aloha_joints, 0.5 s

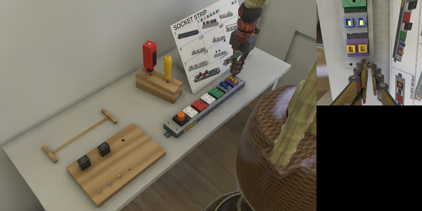R joints 13 16 49 96 2 19 -121, 483 -97 61, 1 1 -100, 96 28 1, 8. Torso joints 260. Base. Camera -268 649 879, 62 -31 -72, -44 -90 0
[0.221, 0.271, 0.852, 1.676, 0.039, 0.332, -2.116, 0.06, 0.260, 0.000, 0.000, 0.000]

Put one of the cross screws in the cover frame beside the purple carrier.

[0.211, 0.284, 0.858, 1.671, 0.007, 0.314, -2.076, 0.00, 0.260, 0.000, 0.000, 0.000]
